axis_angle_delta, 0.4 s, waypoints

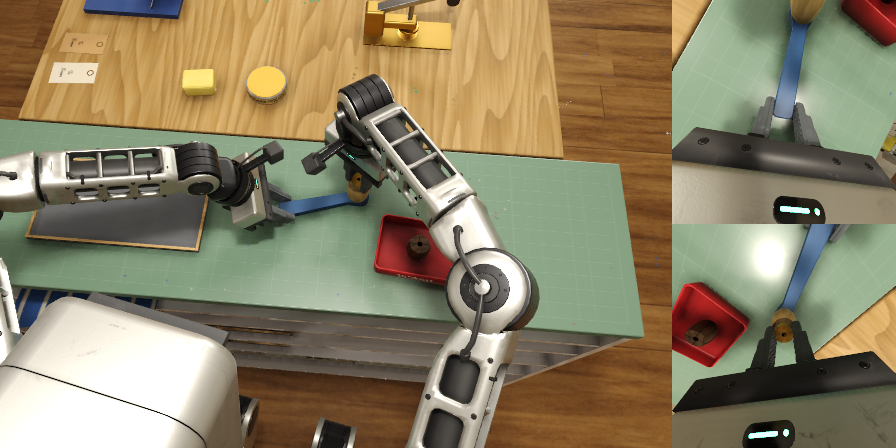R 547 -58 72, 0 0 -100, 48 88 0, 23. L 488 57 17, 24 -47 -85, -89 -45 0, 27. Base. Camera 140 -127 843, 38 10 -92, 26 -97 0

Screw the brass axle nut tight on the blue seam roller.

right position: -0.1 0.1 0.0; rotation: 0.00 0.00 -1.00 51.4; gripper: 0.0
left position: 0.0 0.0 0.0; rotation: -0.38 -0.23 -0.90 0.2; gripper: 0.0
base: -0.1 0.0 0.0
